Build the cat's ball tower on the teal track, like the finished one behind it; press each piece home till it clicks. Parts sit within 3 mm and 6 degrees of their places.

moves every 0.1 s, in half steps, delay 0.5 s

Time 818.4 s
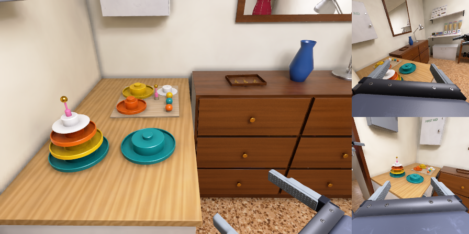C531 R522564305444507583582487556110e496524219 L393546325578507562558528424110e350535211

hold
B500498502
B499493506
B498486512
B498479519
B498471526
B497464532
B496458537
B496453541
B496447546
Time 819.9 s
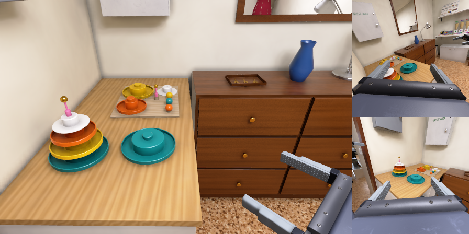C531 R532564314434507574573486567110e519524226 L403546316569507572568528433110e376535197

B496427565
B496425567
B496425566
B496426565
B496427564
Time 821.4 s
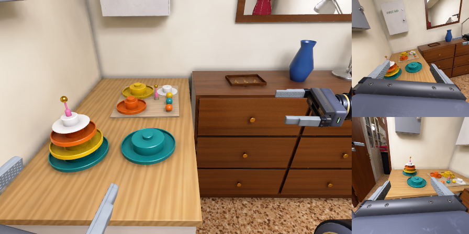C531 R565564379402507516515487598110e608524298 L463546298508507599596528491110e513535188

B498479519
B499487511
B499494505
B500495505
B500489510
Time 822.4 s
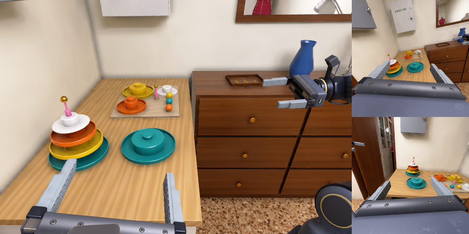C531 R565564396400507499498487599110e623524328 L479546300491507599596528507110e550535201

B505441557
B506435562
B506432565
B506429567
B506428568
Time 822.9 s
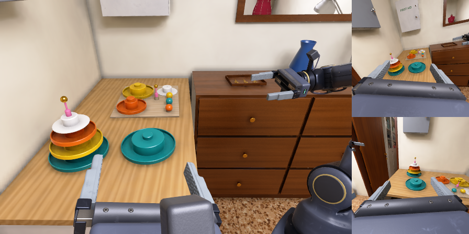C531 R561564410401507486486486598110e626524347 L487546304478507597594528519110e568535213

B507427569
B507430567
B506434563
B505437561
B505441557
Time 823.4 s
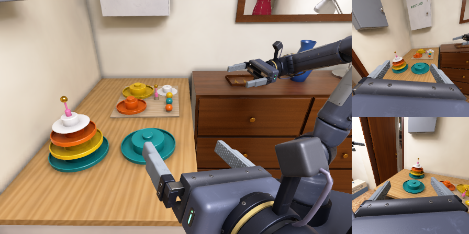C531 R550564432406507467466487593110e626524386 L499546312459507591588528538110e599535243

B504447551
B503455542
B502464534
B502472526
B501481519
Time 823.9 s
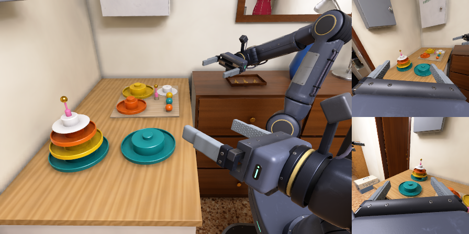C531 R530564454418507443443487581110e617524426 L512546326437507577575528559110e624535281

B500491509
hold
hold
hold
hold
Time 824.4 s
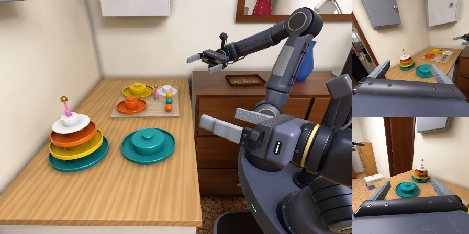C531 R517564464426507433433487573110e606524450 L516546335427507568567528569110e635535307

hold
R498498502500502502500
R492494508502506504500
R483488517506512508500
R477482525507520514500e518506503
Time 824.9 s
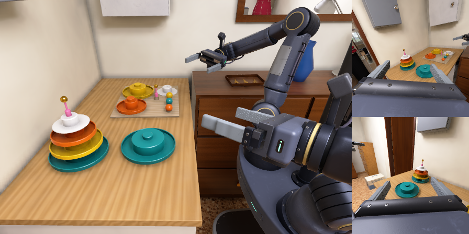C531 R516564464427507432432487572110e605524452 L517546335426507567566528570110e636535310

R473478535509526516500e526508505
R470472545509530518500e528510505
R468466559509536520500e530512507
R469464571507542522500e536516509
R473462581507548520500e540518511
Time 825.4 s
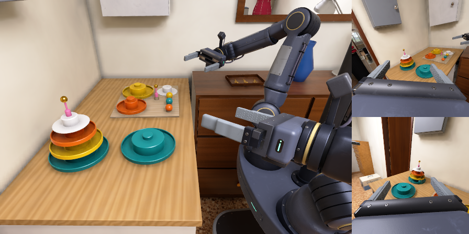C531 R514562467422505437437482576110e605524452 L517546335426507567566528569110e636535310

R481466591503552516500e542522514
R490472600500554512500e543524518
R498486606496554508500e543528522
R506502606492554502500e543532528
R514522603484550493500e541536530
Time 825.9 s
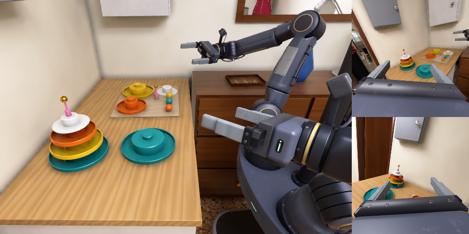C531 R506554481407494464468467589110e613527454 L517546335426507567566528569110e636535310

R518544595479546485500e539538533
R521564581475540479500e537540537
R520584563471532473500e530542541
R518600543469524469500e526542543
R503604514469512465500
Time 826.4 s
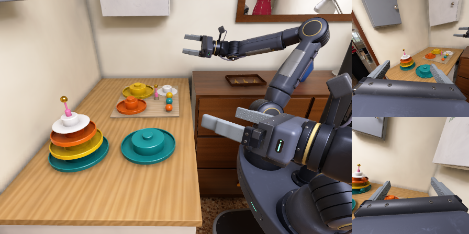C531 R505550505401487506510467594110e623533459 L517546335426507567566528569110e636535310

R479592479475496465500e496534554
R464582455479484465500e484530557
R462572439481478467500
R467562431483474469500e476526553
R473554429487472471500e474524547
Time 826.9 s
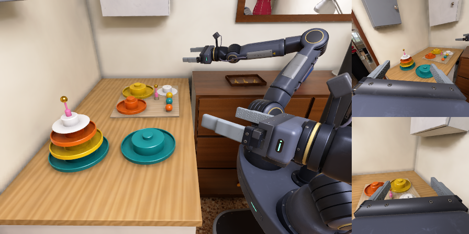C531 R509568525408511538536484592110e632544470 L517546335426507567566528569110e636535310

R481544431489472476500e477522539
R486536437491476482500e479518531
R492526448493480486500e483514525
R496518460494484488500e485510519
R497510476496488492500e490506512
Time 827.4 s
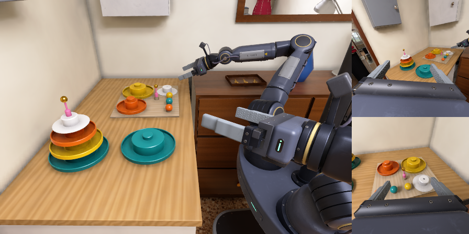C531 R501591511413547518517494598110e628552484 L517546335426507567566528569110e636535310

R498504488e496504506
hold
hold
R500502500500500500460
R494510500500500500460
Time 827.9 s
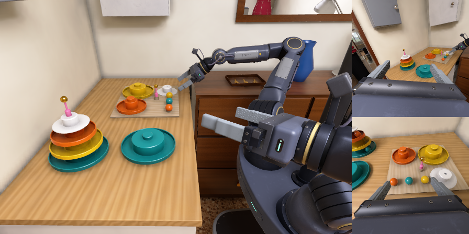C531 R499598498419559500499499600110e623556491 L517546335426507567566528569110e636535310

R486520497500500500460
R476538495500500500460
R466554495500500500463
R462560495
R462558497
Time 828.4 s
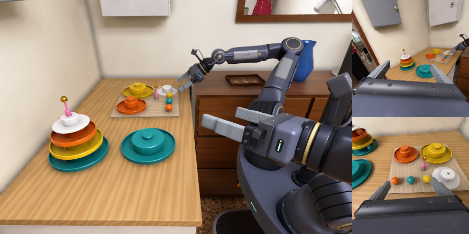C531 R498599497420560497496500600109e623557492 L517546335426507567566528569110e636535310

R466550497
R468542499
R474534499
R482524497
R492512498
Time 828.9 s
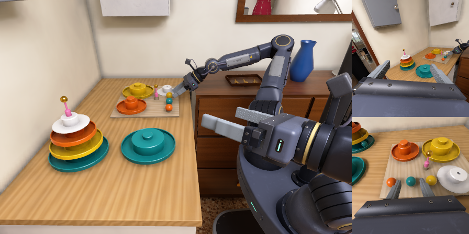C531 R492610496420560496496500600051e614554496 L517546335426507567566528570110e636535310

hold
R500498500
hold
hold
hold
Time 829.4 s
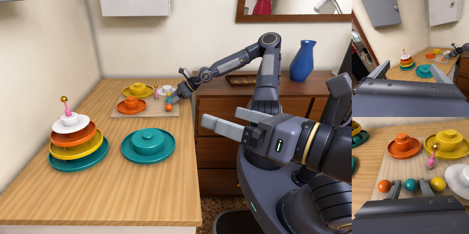C531 R484621496420560497496500600051e601552499 L517546335426507567566528569110e636535310

hold
R500500498
hold
hold
R500498498
hold
R500498498500500502481
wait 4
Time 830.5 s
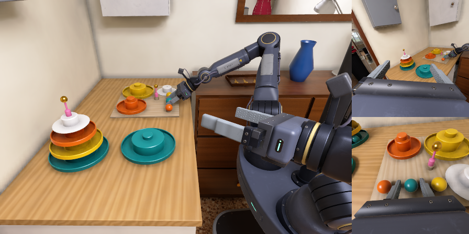C531 R483621496420560497496500600051e600552498 L517546335426507567566528569110e636535310

hold
hold
hold
R502494496
R502480496
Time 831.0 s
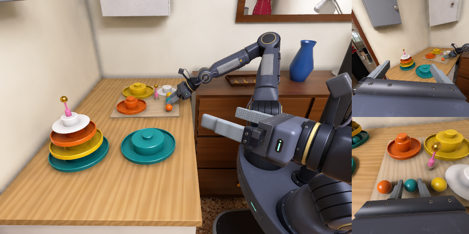C531 R483621496420560497496500600038e600552498 L517546335426507567566528569110e636535310

R501462484
R501446462
R503446430502496500500
R504460404500494500500e488432434
R502478388500494500500e475426421
R503490380500494500500
R502496400
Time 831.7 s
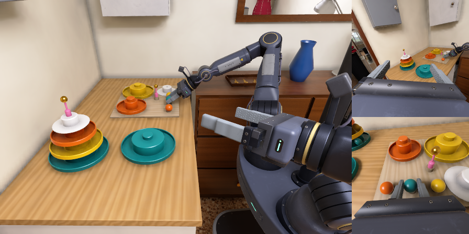C531 R483618495420560497496500600035e602551497 L517546335426507567566528569110e636535310

R503500430500496500500
R502500456
R501500464
R501498466500498502500
R501500466
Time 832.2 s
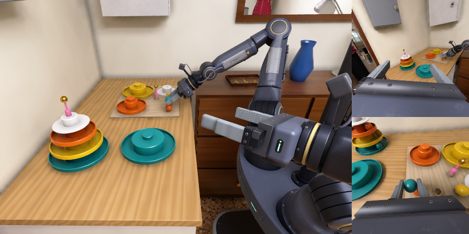C531 R484609473420560495493500600035e598534479 L517546335426507567566528570110e636535310

R503500464498496500500
R501502462
R502500460
R501502464
R501502462502498502500
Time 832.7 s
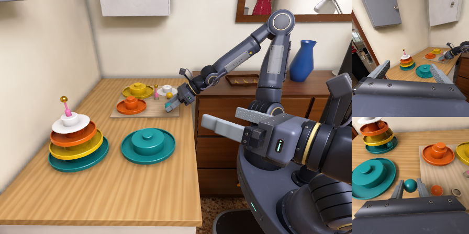C531 R484609457420560493490499600035e593526467 L517546335426507567566528570110e636535310

R502500460
R502500460500498500500
R502500460500498500500
R500502456500496500500
R500504450
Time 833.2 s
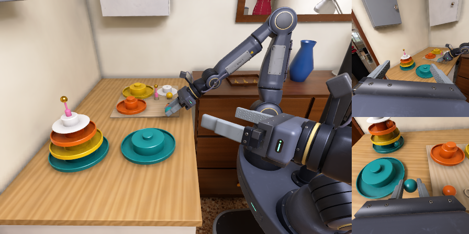C531 R485609449421560491489501599035e591524460 L517546335426507567566528570110e636535310

R500504448498496500500
R502504446
R502506434500496500500
R503510422500496500500
R502516434500496500500
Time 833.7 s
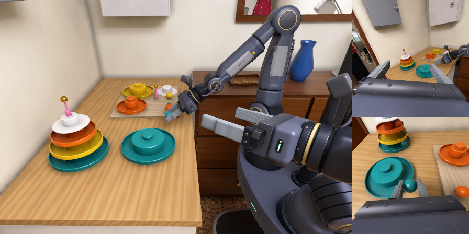C531 R485610439420560490487499599035e588521451 L517546335426507567566528570110e636535310

R503518460
R503512484
hold
R500500500
hold
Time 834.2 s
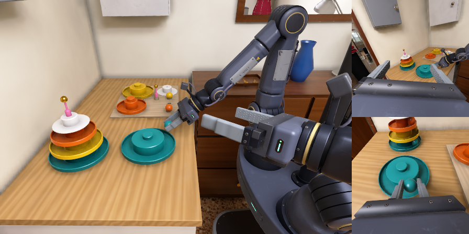C531 R485611424421560488485500599035e585519434 L517546335426507567566528570110e636535310

hold
hold
hold
hold
R502498502
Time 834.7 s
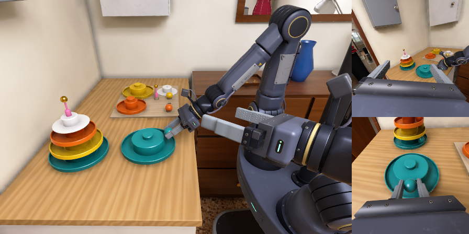C531 R485614416421560487483500599035e582520427 L517546335426507567566528570110e636535310

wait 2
R500500502
hold
R500502502
R502512504
R502522504e475502477
R502532504e465506461
R500534502e462510453
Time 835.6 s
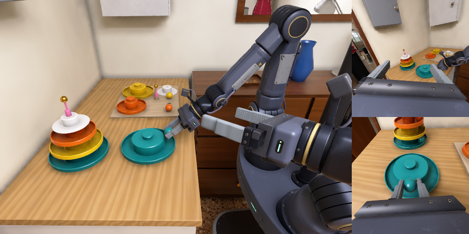C531 R485614416421560487483500599035e582520427 L517546335426507567566528570110e636535310

R500528502e466510459
R500520502e475508469
R502510502e489506486
Re498502496
hold
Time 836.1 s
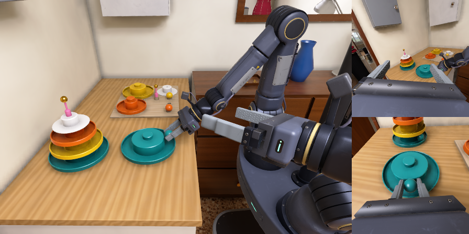C531 R485617417421560487484500599035e578520422 L517546335426507567566528570110e636535310

hold
R500500500500500500529
hold
hold
hold
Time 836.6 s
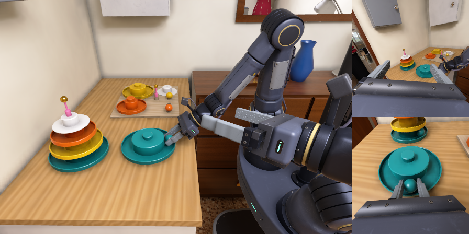C531 R485623417421560487483500599035e572522416 L517546335426507567566528570110e636535310

hold
hold
Re502502494
Re503506474
Re504512454
Re504516442
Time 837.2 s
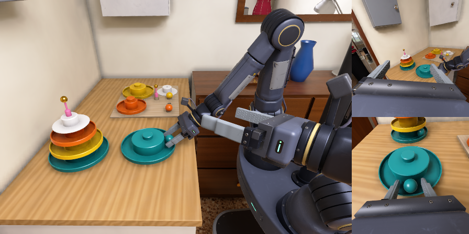C531 R485623417421560487483500599058e572522415 L517546335426507567566528570110e636535310

Re504520438
R504496502e508518448
R510486502e523504483
R516472509e545486528
R521448525500504500500e573472575 L502498502
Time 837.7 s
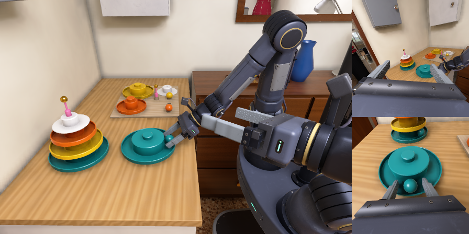C531 R485623417421560487483500599064e573523411 L517546335426507567566528570110e636535310

R518434547500508502500e586470607
R501432572500514502500e568476619
R480444593500518502500
R466452603502522502500
R460456609502522502500
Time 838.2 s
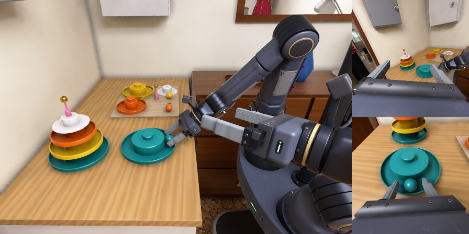C531 R486621417421560487483500599064e578525404 L517546335426507567566528570110e636535310

R456458610502524502500
R458464610500524502500
R458468612500524504500
R456474614502524504500
R458482614502524502500
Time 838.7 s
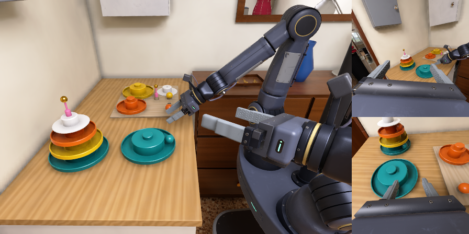C531 R485605436419559497496500600064e591519432 L517546335426507567566528569110e636535310

R458488610502524502500
R458492612500524504500
R460492613500524504500
R458496614500524504500
R458502612502522504500
